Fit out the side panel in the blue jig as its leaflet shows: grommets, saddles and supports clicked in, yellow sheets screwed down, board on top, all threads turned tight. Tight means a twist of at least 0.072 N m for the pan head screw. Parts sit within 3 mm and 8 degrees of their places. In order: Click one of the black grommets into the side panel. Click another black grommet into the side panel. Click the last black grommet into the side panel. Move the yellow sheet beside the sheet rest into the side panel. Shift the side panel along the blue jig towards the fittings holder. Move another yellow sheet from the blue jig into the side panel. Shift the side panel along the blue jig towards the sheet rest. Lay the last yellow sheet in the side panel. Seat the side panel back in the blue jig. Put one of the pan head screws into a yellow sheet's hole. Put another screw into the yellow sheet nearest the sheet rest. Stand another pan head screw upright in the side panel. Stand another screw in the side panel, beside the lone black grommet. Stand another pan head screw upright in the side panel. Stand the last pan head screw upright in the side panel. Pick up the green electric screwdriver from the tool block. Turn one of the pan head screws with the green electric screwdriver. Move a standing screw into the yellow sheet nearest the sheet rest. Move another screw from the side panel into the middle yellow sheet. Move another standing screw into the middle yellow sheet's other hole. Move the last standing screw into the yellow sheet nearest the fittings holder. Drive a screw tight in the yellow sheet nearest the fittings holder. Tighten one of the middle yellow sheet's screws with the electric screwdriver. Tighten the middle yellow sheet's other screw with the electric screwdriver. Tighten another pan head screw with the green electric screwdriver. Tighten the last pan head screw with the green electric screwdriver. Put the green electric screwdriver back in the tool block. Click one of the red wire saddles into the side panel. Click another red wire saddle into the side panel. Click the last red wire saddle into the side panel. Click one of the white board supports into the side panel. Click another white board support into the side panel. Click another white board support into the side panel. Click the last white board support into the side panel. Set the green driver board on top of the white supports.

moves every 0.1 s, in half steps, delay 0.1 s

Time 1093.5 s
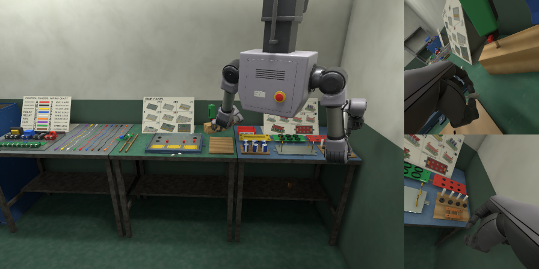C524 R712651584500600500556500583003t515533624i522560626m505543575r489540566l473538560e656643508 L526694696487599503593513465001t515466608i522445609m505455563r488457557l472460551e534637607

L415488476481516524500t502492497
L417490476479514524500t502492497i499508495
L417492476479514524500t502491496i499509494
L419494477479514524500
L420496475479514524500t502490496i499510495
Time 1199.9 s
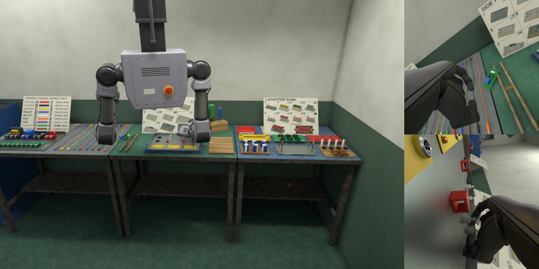C524 R467699690498561579406471520010t516529608i522564609m505544567r488542560l473539554e501645573 L348651656499600499519500402009t515471608i522437610m505456574r489460566l473462560e371643565

Rm500499505r500499504l500499504
Rr500498504l500499504
Rm500500502
hold
Rm500500501
R500500500498500499500
R500500500485500500500
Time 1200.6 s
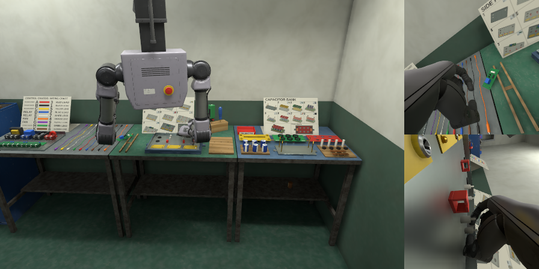C524 R467699690498561579406471520009t516529609i522564610m505544574r489540566l473537560e501645573 L348651656499600499519500402009t515471608i522437610m505456574r489460566l473462560e371643565

R499498502473498501500
R499498504467498500500
R501498504465500499500
R499500502465500499500
R499500502465500499500
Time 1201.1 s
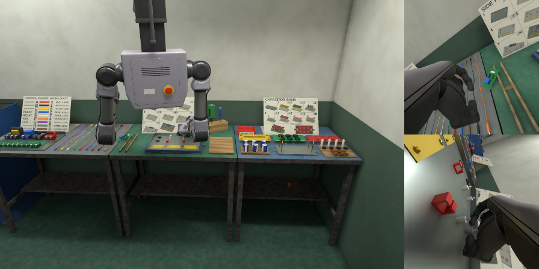C524 R467699689497578563406476525009t516530609i522564610m505543574r489540566l473537560e498645577 L348651656499600500519500402009t515471608i522437610m505456574r489460566l473462560e371643565

R499500502465500499500
R501500504467498500500
R501500504467498502500
R501500504467498502500
R499500504465500499500
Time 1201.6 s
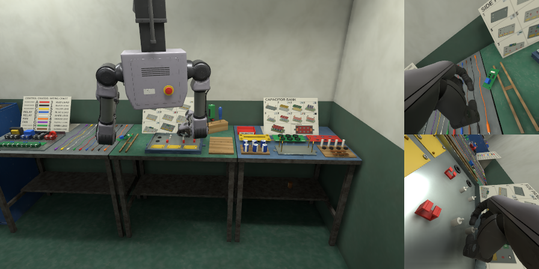C524 R467700689497593538406484530009t516530609i522564610m505543574r489540566l473537560e497645588 L348651656499600499519500402009t515471608i522437610m505456574r489460566l473462560e371643565

R499502504465500499500
R499502504467498500500
R501500504469498500500
R501500502479500501500
R500500500494500500500
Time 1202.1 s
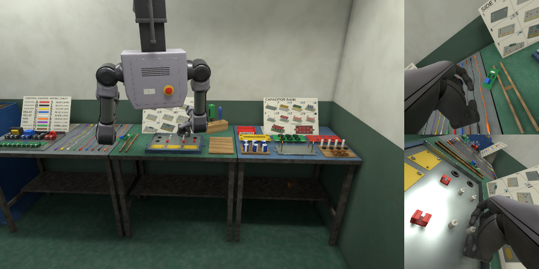C524 R467701689496600503406495532009t516530609i522564610m505543574r489540566l473537560e496642603 L348651656499600499519500402009t515471608i522437610m505456574r489460566l473462560e371643565

hold
Rt500502500i500498500
Rt500505500i500495500
Rt500505499i500495499
Ri500494499
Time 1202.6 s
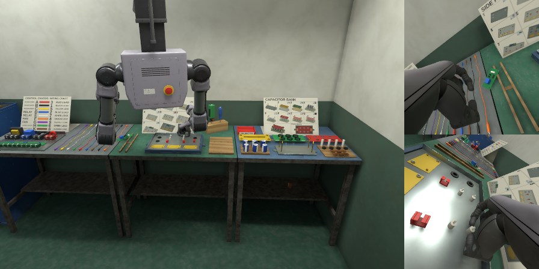C524 R467701689496600500406496533006t516531609i522562610m505543574r489540566l473537560e496641604 L348651656499600499519500402009t515471608i522437610m505456574r489460566l473462560e371643565

Rt500502500i500495500
Rt500498500i500499500
Rt501506496i500494495m500500498r500501499l500500499
Rt502515491i499487490m500500497r500500497l500500497
R500500500t503520488i499483487m500500497
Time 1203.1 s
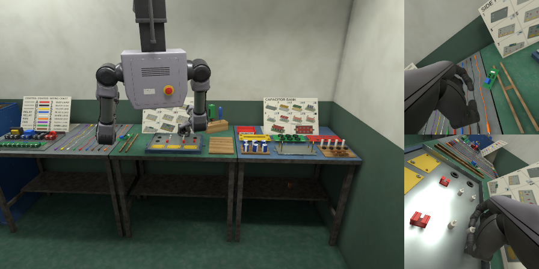C524 R467700689496600500406496533001t516534608i522557609m505543574r489540565l473537559e496641604 L348651656499600499519500402009t515471608i522437610m505456574r489460566l473462560e371643565

Rt504519490i499483489m500500497r500500497l500500497
Rt504520489i498481488m500500497r500500497l500500498
Rm500500497l500500498
Rm500500497r500500497l500500498
Rm500500497l500501498
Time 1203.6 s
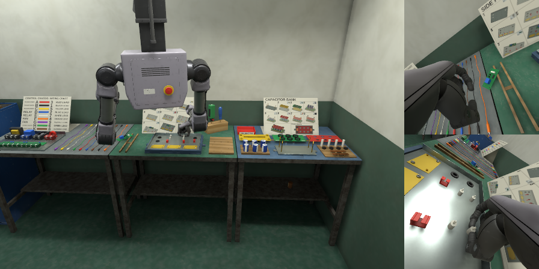C524 R467700689496600500406496533000t514535608i522556609m505543569r489540561l473537555e496641604 L348651656499600499519500402009t515471608i522437610m505456574r489460566l473462560e371643565

Rm500500497r500501497l500501498
hold
R500506500t505520488m500501497r500501498l500501498
R501510498
R501512496
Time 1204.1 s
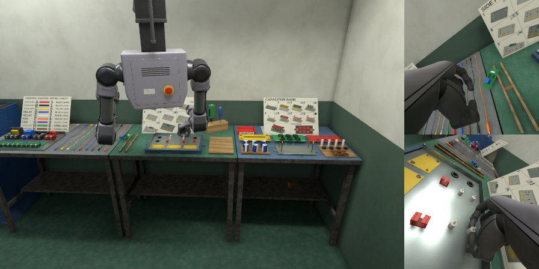C524 R466701689496600500406496533000t514535608i522556609m505544564r488541557l473539552e496641604 L348651656499600499519500402009t515471608i522437610m505456574r489460566l473462560e371643565

R502518494m500501499r500502499l500501499
R502522494
R502526492
hold
hold
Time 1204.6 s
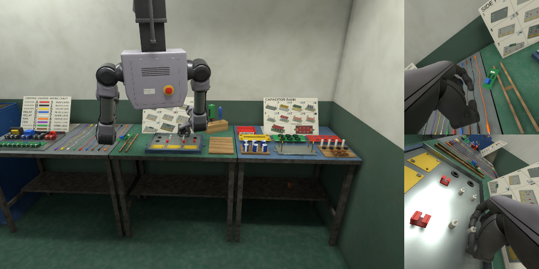C524 R466701688496600501406496533001t514535607i522556608m505545562r488543556l472540551e496641604 L348651656499600500519500402009t515471608i522437610m505456574r489460566l473462560e371643565

R502522492
hold
Rt504516494i499486492
R504518493t501505498i499495498
R503514495t500499500i500500501
R503510497i500501500
R502500499t500498501
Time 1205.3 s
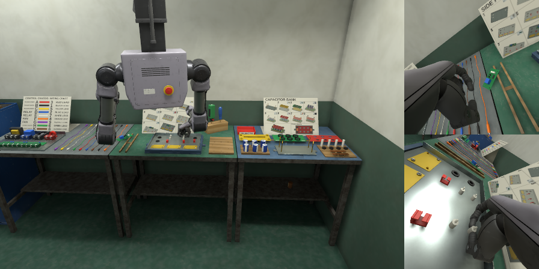C524 R466702688496600501406496533001t513535606i522556608m505545562r488543556l472540551e496642604 L348651656499600500519500402009t515471608i522437610m505456574r489460566l473462560e371643565

R502496501i500501500
R499490502t500497500i500502500
R499480502i500503500
R499472502
R500466500t501499501i500503501m500499504r500499503l500499503
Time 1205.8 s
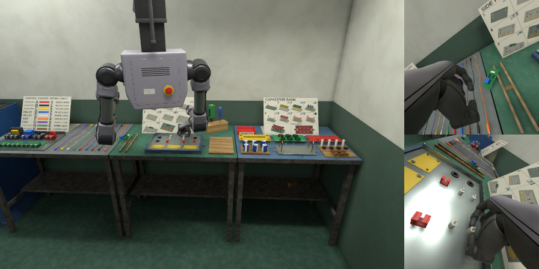C524 R467700688496600501406496533006t513531606i522559608m505545562r488543556l472540551e496642604 L348651656499600499519500402009t515471608i522437610m505456574r489460566l473462560e371643565

R500460500m500499506r500499505l500499504
R500474500t501499502i500502501m500500506r500499505l500499505
Rt501499501m500500506r500499505l500499505
Rm500499505r500499505l500499504
Ri500501500m500499504r500499504l500499503
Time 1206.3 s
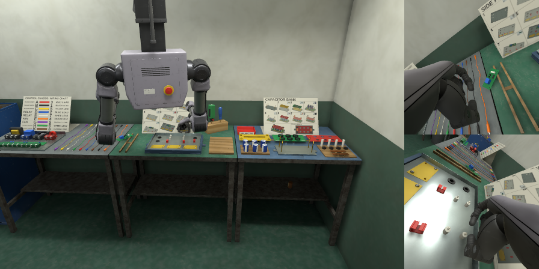C524 R467693689496600501406496533009t514530608i522563609m505545569r488542561l473539555e497642603 L348651656499600499519500402009t515471608i522437610m505456574r489460566l473462560e371643565

Rr500499503
Rt500497504i500505506m500500501
Rt500486513i501517515m500500501
Rt500471516i503531515
Rt500464510i503531508
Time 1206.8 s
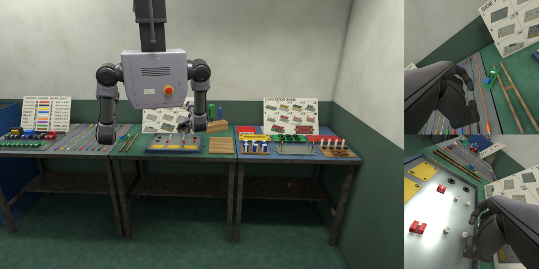C524 R467693689496600500406496533017t515525614i523570618m505543574r489540566l473538559e497642604 L348651656499600499519500402009t515471608i522437610m505456574r489460566l473462560e371643565

Ri502523500
hold
Rt500495499
hold
R500494500t501501500i500498501
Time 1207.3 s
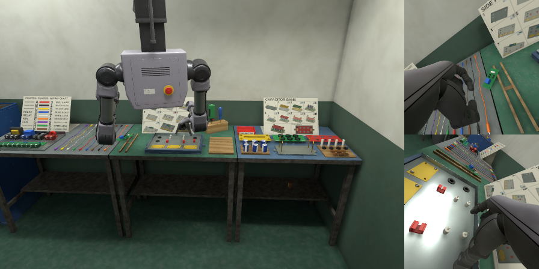C524 R467693689496600500406496533071t515488623i526605625m505543574r489540566l473538559e497642604 L348651656499600499519500402009t515471608i522437610m505456574r489460566l473462560e371643565

R500460500
R500432500t500502501
R502452501
R500486500
hold
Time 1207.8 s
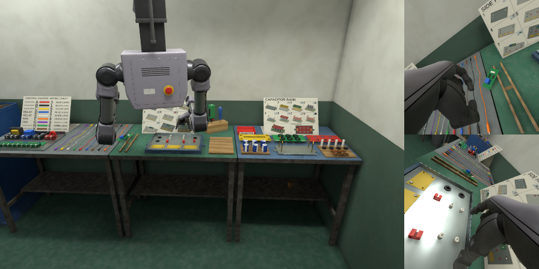C524 R467683689496600501406496533068t515490624i526603625m505543574r489540566l473538559e497642603 L348651656499600500519500402009t515471608i522437610m505456574r489460566l473462560e371643565

hold
B500501501
B500504507
R500500500 B500510520
B499516535
B499523548
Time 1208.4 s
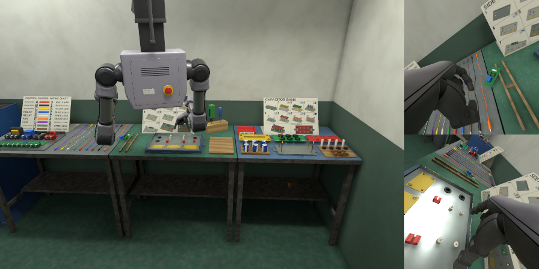C524 R464683689496600500405496531069t515490624i526603625m505543574r489540566l473538559e494642605 L346651654499600499521500402009t515471608i522437610m505456574r489460566l473462560e369643563

B498528558
B498531565
B498533569
B497535573
B497533570
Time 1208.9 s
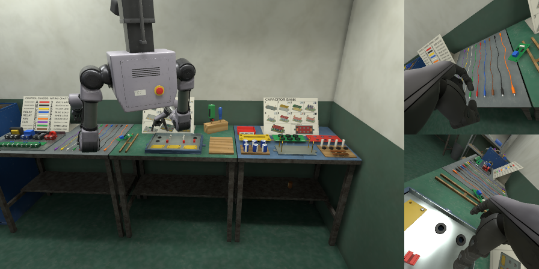C524 R422683685496600499401496511069t515490624i526603625m505543574r489540566l473538559e467642609 L314651627500600500541500409009t515471608i522437610m505456574r489460566l473462560e355643540

B498531566
B498527558
B498522547
B499517535
B500511522
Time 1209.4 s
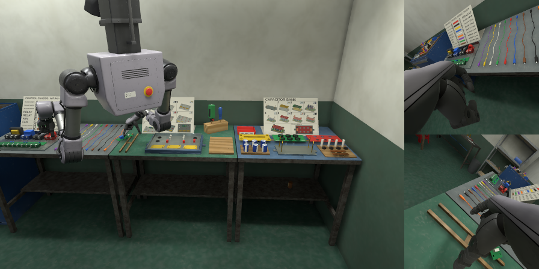C524 R375683669497600499401496486068t515490624i526603625m505543574r489540566l473538559e439642608 L284651586500600500562500422009t515471608i522437610m505456574r489460566l473462560e346643514

hold
hold
hold
hold
hold
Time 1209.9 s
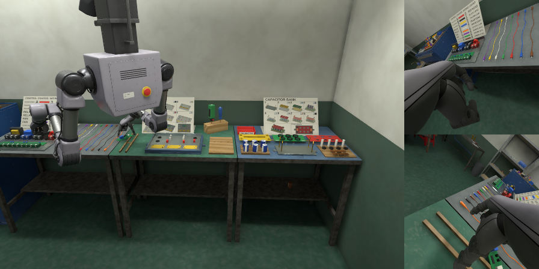C524 R366683665497600498402496480068t515490624i526603625m505543574r489540566l473538559e435642607 L280651577500600499566500425009t515471608i522437610m505456574r489460566l473462560e346643510

hold
hold
R494502515500516500500t500503501i500497501
R486504531502532499500t500507501i499494501
R484502537502536499500t500510500i499491500
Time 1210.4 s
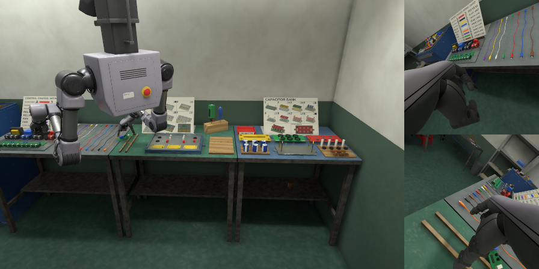C524 R366683665497600498402496482068t515490624i526603625m505543574r489540566l473538559e435642607 L280651577500600499566500425009t515471608i522437610m505456574r489460566l473462560e346643510

R484502537502536499500t500511500i499490500
R486504538502536499500t500510499i499491499
R484504537502538499500t500510500i499491500
R482504537503538497500t500510500i499490500
R484504537505538497500t500510500i499490500
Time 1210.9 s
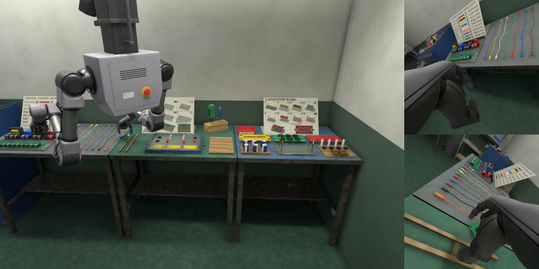C524 R361684677498600501402498520044t515507624i524587626m505543574r489540566l473538559e430641606 L280651577500600499566500425009t515471608i522437610m505456574r489460566l473462560e346643510

R484504537504538499500t500511500i499489500
R485502535502538499500t500499500i500499500
R484502537503538497500t500508499i499491498m500500499r500500499l500500499
R484504537505536497500t500497500i500498500m500500501r500499500l500500501
R484504537504536499500t500502500i500496500m500500501r500500501l500500501
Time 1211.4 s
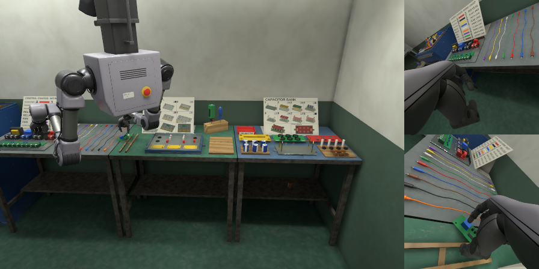C524 R357685687501600503415499553028t515516624i523576625m505543574r489540566l473538559e422638607 L280651577500600499566500425009t515471608i522437610m505456574r489460566l473462560e346643510

R484504537502538499500t500502501r500500501
R484504539502538499500t501515498i499487497m500500498r500501499l500500499
R482506537503536497500t500501500i500499500m500500499r500500499l500500499
R489516526503526497500t500502499i500499500
R494526517502518499500t499495501i500506502m500500501r500500501
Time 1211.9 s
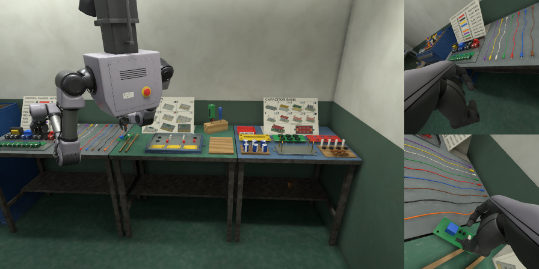C524 R353687697504600504439500579013t516526624i522565624m505543573r489540566l473538559e413633612 L280651577500600499566500425009t515471608i522437610m505456574r489460566l473462560e346643510

R498520506l500500501
R498506501502502501500
Ri500501500
hold
hold
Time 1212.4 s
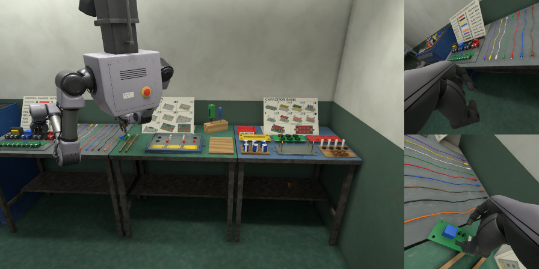C524 R352690699505600505445499584021t515521625i523571626m505543574r489540566l473538560e411632613 L280651577500600499566500425009t515471608i522437610m505456574r489460566l473462560e346643510

hold
R502500501
R501500502
hold
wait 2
R487514493501504498500
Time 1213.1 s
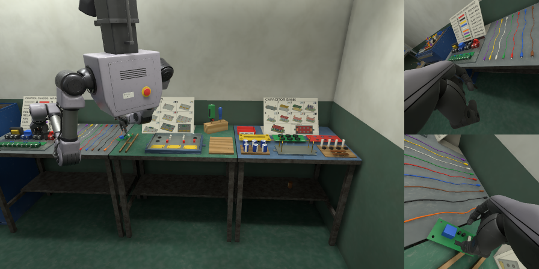C524 R352690700505600505445499584021t515521625i523571626m505543574r489540566l473538560e411632613 L280651577500600499566500425009t515471608i522437610m505456574r489460566l473462560e346643510

R473528485499508496500
R472532482499508496500
R482530489
R493532494501502498500
R496532499
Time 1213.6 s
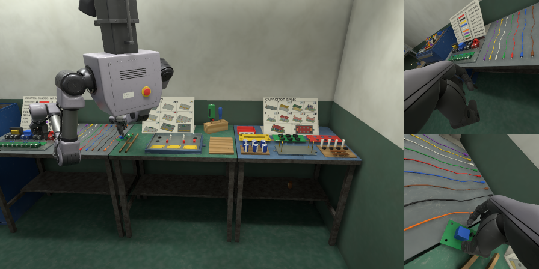C524 R347698697508600504449501586021t515521625i523571626m505543574r489540566l473538560e406629614 L280651577500600499566500425009t515471608i522437610m505456574r489460566l473462560e346643510

R498518499
R500506500
hold
Rt501503500i500497500
Rt500507500i499494500
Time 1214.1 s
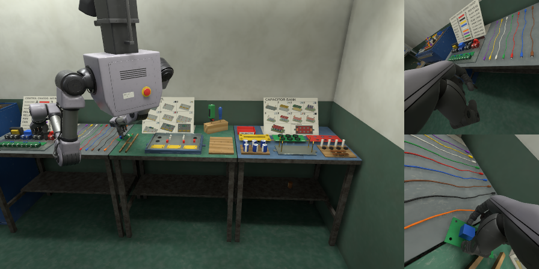C524 R347701696508600504450501586021t515521625i523571626m505543574r489540566l473538560e405627616 L280651577500600499566500425009t515471608i522437610m505456574r489460566l473462560e346643510

Ri499494500
Rt500506500i500494500
Rt500505500i499494500
Rt500505500i499493500
Rt500501499i500497499
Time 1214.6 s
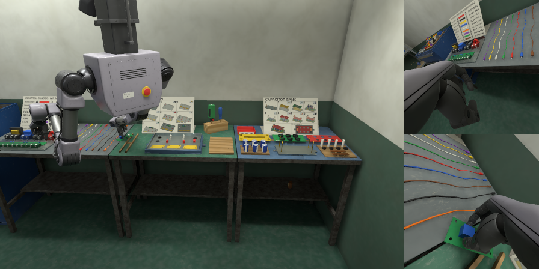C524 R347701696508600504450501586010t515529625i522563626m505543574r489540566l473538560e405627616 L280651577500600499566500425009t515471608i522437610m505456574r489460566l473462560e346643510

Rt501511497i499489496m500500498r500500498l500500498
Rt502521493i498481492m500500497r500500497
Rt503527490i498476489m500500497l500500497
Rt504525490m500500497r500500497
Rt506525490i498475488m500500497r500500497l500500498
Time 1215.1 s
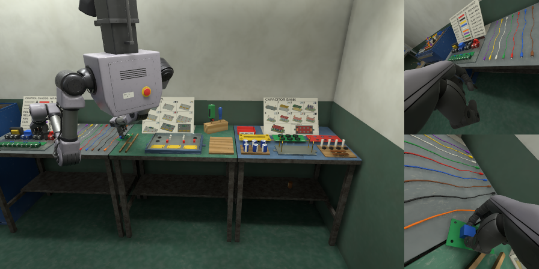C524 R347701696508600504450501586006t512532624i522561626m505544571r489540564l473538557e405627616 L280651577500600499566500425009t515471608i522437610m505456574r489460566l473462560e346643510

Rm500500497l500500498
Rt508524491m500500497r500500497l500500498
hold
R500498500t508525491m500500497r500501497l500501498
R500490500
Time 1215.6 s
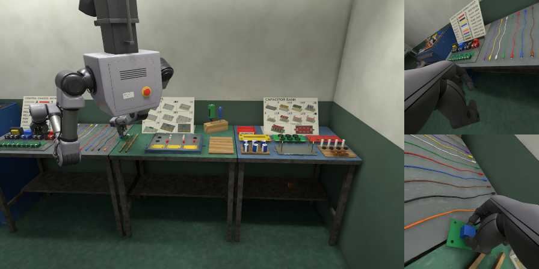C524 R347701696508600504450501586006t513532624i522561625m505544567r489540559l473538555e405627616 L280651577500600499566500425009t515471608i522437610m505456574r489460566l473462560e346643510

R501480498m500500497r500501498l500501498
R501468498
R500464500
R500476500m500501499r500501499l500501499
hold
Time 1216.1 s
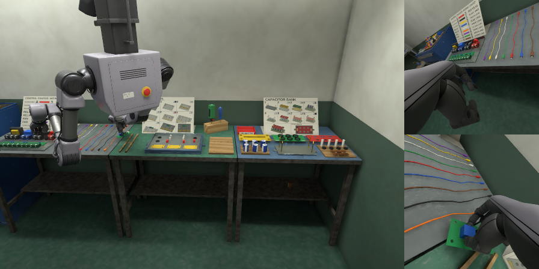C524 R347695696508600504450500586006t513531624i522561625m505544564r488542557l473539552e406629613 L280651577500600499566500425009t515471608i522437610m505456574r489460566l473462560e346643510

hold
hold
R540486498502510501500
R583474493503520503500
R603476486501524502500
R601480485501526502500
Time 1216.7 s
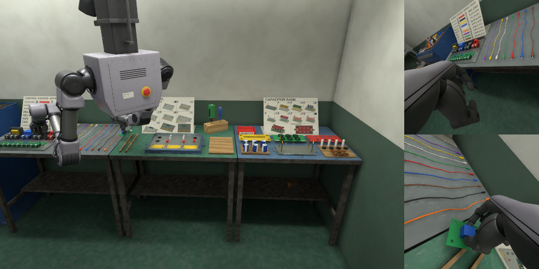C524 R355691696507600505456499590006t513531624i522561625m505545563r488543556l472540552e412634608 L280651577500600499566500425009t515471608i522437610m505456574r489460566l473462560e346643510

R598482488501526502500
R600484489502526501500t508525490i498474488l500501499
R602486488502526501500
R602488488502526501500
R600490489502526501500
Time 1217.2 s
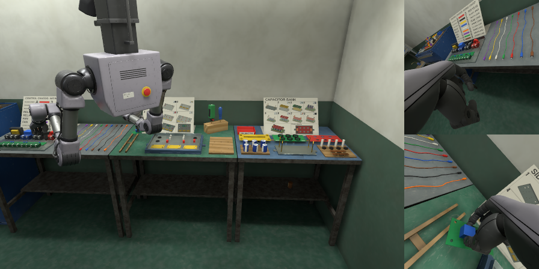C524 R383686692506600505479496598007t514531624i522561625m505545563r488543556l472540551e430642598 L280651577500600499566500425009t515471608i522437610m505456574r489460566l473462560e346643510

R600492489501526502500
R601492487503524503500
R601494487504524501500
R599496487502526501500
R602498488501526502500
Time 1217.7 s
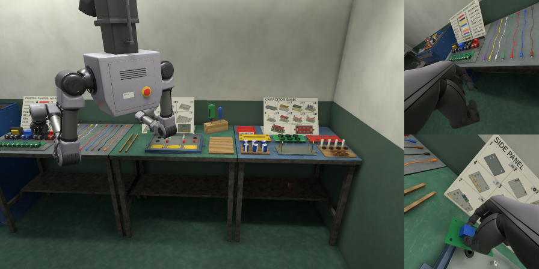C524 R410683688504600507503493600007t515531624i522561625m505545563r488543556l472541551e452645593 L280651577500600499566500425009t515471608i522437610m505456574r489460566l473462560e346643510

R600500489501524502500
R598500488502526501500
R601504487502526501500
R596512488501524502500
R570522492502518501500
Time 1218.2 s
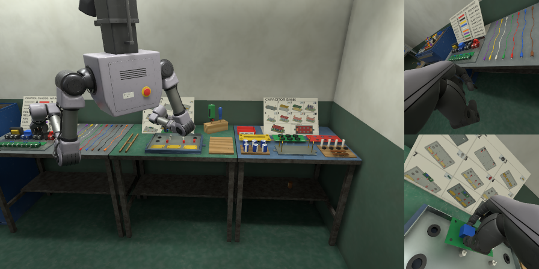C524 R438684685504600508527492596007t515531624i522561625m505545563r488543556l472541551e479640592 L280651577500600499566500425009t515471608i522437610m505456574r489460566l473462560e346643510

R540530496500510500500
R513522497500504500500
R504508499
hold
hold
